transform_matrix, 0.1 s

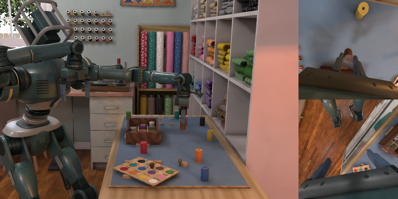R 351 -39 267, 0 0 -100, 0 100 0, 110. L 576 441 106, 1 0 -100, 61 -79 0, 29. Base. Camera 1464 -849 560, -64 74 -22, 75 66 1
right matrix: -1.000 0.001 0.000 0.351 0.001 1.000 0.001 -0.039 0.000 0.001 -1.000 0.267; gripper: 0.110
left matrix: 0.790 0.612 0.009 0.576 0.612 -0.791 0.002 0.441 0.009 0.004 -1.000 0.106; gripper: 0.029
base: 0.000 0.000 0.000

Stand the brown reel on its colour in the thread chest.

right matrix: -1.000 0.001 0.001 0.351 0.001 1.000 0.001 -0.039 -0.001 0.001 -1.000 0.267
left matrix: 0.780 0.626 0.009 0.545 0.626 -0.780 0.002 0.421 0.009 0.004 -1.000 0.135; gripper: 0.000
